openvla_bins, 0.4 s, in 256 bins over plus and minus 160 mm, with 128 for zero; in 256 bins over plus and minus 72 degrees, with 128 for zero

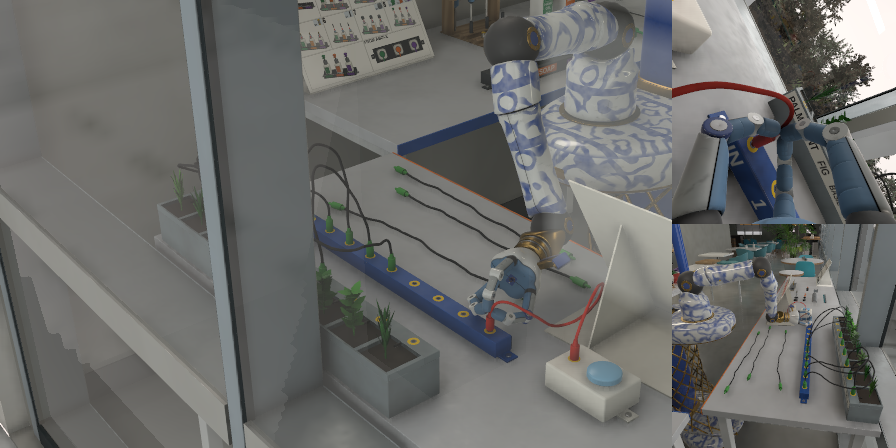R 242 139 1720, -54 53 -65, -78 -60 16, 3, tips 0 -13 133, 1 4 134, -10 7 132. Base. Camera 1013, -5 -88 -47

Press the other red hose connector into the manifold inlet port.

129 126 129 128 128 128 0 128 128 128 128 128 128 128 128 128 128 128 128
